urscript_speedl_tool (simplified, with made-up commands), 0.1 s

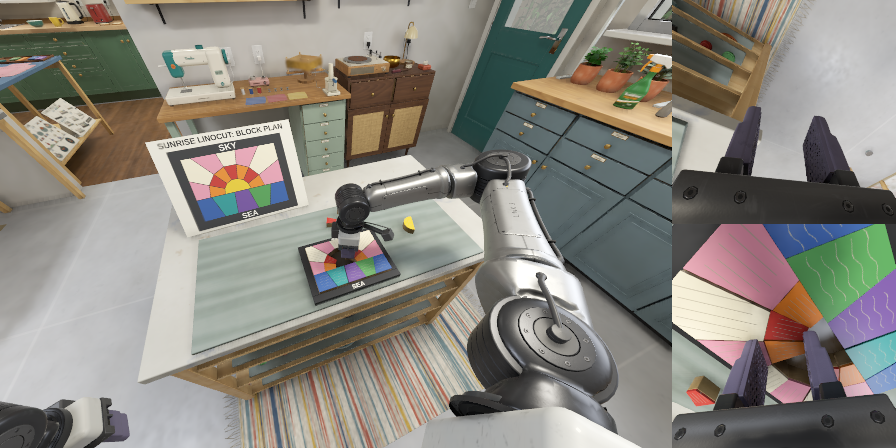R 36 530 391, 0 100 0, -10 0 -99, 37. L -378 501 -14, -1 100 0, -77 -1 -64, 42. Base. Head -60 47. Camera 1321, 0 74 68, 100 0 0

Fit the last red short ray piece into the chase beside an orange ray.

right: speedl(in_tool([-0.019, -0.028, -0.049, 0.00, 0.00, -0.09]), a=5)
right: rq_move(156)
left: speedl(in_tool([0.000, 0.000, 0.000, 0.00, 0.00, 0.00]), a=5)
left: rq_move(141)
set_base([0.000, 0.000, 0.00])
set_head([0.00, 0.00])
